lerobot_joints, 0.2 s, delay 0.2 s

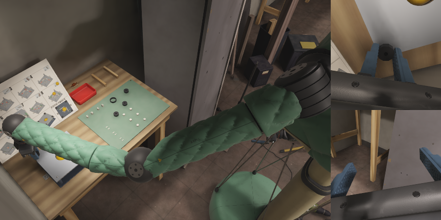R joints -44 21 -20 101 164 -29 -7, 243 -120 693, 80 58 -14, 59 -73 34, 110. L joints 37 48 -9 49 43 -92 39, 770 868 942, 0 -1 -100, -89 45 0, 25. Torso joints 891. Base. Camera -18 894 1983, 44 -45 -78, -69 -72 3
{"right_j1.pos": -44.1, "right_j2.pos": 20.7, "right_j3.pos": -19.7, "right_j4.pos": 101.2, "right_j5.pos": 163.9, "right_j6.pos": -29.4, "right_j7.pos": -7.0, "right_grip.pos": 100, "left_j1.pos": 37.1, "left_j2.pos": 47.6, "left_j3.pos": -8.7, "left_j4.pos": 48.7, "left_j5.pos": 42.7, "left_j6.pos": -91.6, "left_j7.pos": 38.9, "left_grip.pos": 23, "t1.pos": 890.9, "forward.pos": 0.0, "left.pos": 0.0, "turn_left.pos": 0.0}

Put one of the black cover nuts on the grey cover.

{"right_j1.pos": -44.1, "right_j2.pos": 20.7, "right_j3.pos": -19.7, "right_j4.pos": 101.3, "right_j5.pos": 163.9, "right_j6.pos": -29.4, "right_j7.pos": -7.0, "right_grip.pos": 100, "left_j1.pos": 37.9, "left_j2.pos": 50.0, "left_j3.pos": -15.3, "left_j4.pos": 48.8, "left_j5.pos": 47.7, "left_j6.pos": -89.7, "left_j7.pos": -6.7, "left_grip.pos": 0, "t1.pos": 890.7, "forward.pos": -0.1, "left.pos": 0.1, "turn_left.pos": 0.0}
